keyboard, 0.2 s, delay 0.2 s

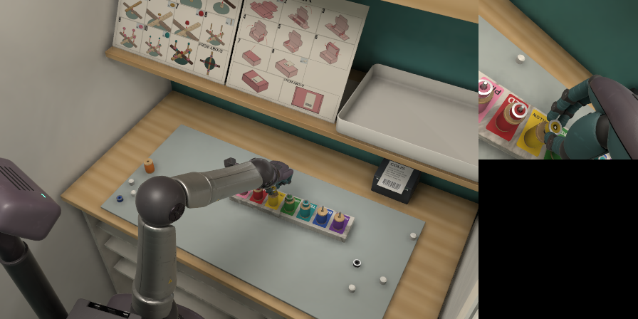R 48 1173 1002, 2 100 6, 45 -6 89, 12, tips 16 33 124, 24 60 125, 6 61 125, -10 43 56, -22 42 51. Base. Camera 1277, -3 72 69, 100 4 0

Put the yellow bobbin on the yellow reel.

> a1 x12
